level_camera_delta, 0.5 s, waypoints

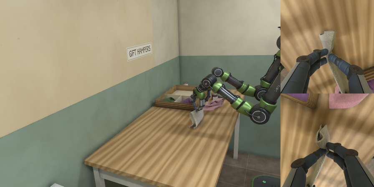R 436 586 1604, -12 99 0, 99 12 -5, 0, tips 0 -12 146, 12 5 147, -12 4 147. L 349 587 1444, -7 99 9, -59 -12 80, 1, tips 0 12 146, 12 -6 148, -12 -5 146. Base. Camera 1500, -2 29 96, 100 8 0

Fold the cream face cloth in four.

R533538484501499514500t500518492i500486493m500486493 L532538481511498509499t500482491i500516493m500512494 B500500500
